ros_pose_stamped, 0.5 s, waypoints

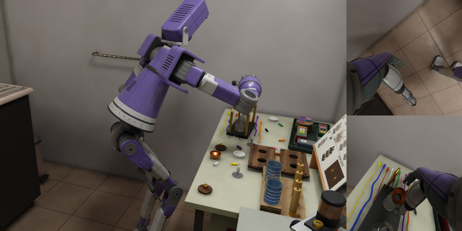R 564 -40 889, -1 2 -100, 80 60 1, 79, tips 15 -1 125, 23 94 126, 7 94 126, -10 40 66. L 17 365 485, -53 -61 -59, -30 -52 80, 96, tips 15 12 123, 21 -106 124, 4 -106 125, -13 -107 122. Base. Camera -553 -1482 1512, 38 85 -37, 92 -39 5
right_pose: {position: {x: 0.5643, y: -0.0404, z: 0.8886}, orientation: {x: -0.444, y: -0.896, z: -0.008, w: 0.011}}
right_gripper: {position: 0.0793}
right_thumb: {thumb_x: 0.0153, thumb_y: -0.0006, thumb_z: 0.1247}
right_index: {index_x: 0.0234, index_y: 0.0937, index_z: 0.1258}
right_middle: {middle_x: 0.0065, middle_y: 0.0937, middle_z: 0.1256}
right_ring: {ring_x: -0.0100, ring_y: 0.0400, ring_z: 0.0658}
left_pose: {position: {x: 0.0171, y: 0.3655, z: 0.4850}, orientation: {x: 0.852, y: -0.265, z: -0.183, w: 0.412}}
left_gripper: {position: 0.0960}
left_thumb: {thumb_x: 0.0150, thumb_y: 0.0120, thumb_z: 0.1231}
left_index: {index_x: 0.0211, index_y: -0.1057, index_z: 0.1242}
left_middle: {middle_x: 0.0040, middle_y: -0.1062, middle_z: 0.1253}
left_ring: {ring_x: -0.0125, ring_y: -0.1069, ring_z: 0.1215}
base: {forward: 0.0000, left: 0.0000, turn_left: 0.000}

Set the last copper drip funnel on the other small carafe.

right_pose: {position: {x: 0.5143, y: -0.0796, z: 0.9581}, orientation: {x: -0.377, y: -0.926, z: -0.009, w: 0.010}}
right_gripper: {position: 0.0795}
right_thumb: {thumb_x: 0.0154, thumb_y: -0.0010, thumb_z: 0.1247}
right_index: {index_x: 0.0234, index_y: 0.0939, index_z: 0.1258}
right_middle: {middle_x: 0.0065, middle_y: 0.0939, middle_z: 0.1256}
right_ring: {ring_x: -0.0101, ring_y: 0.0407, ring_z: 0.0652}
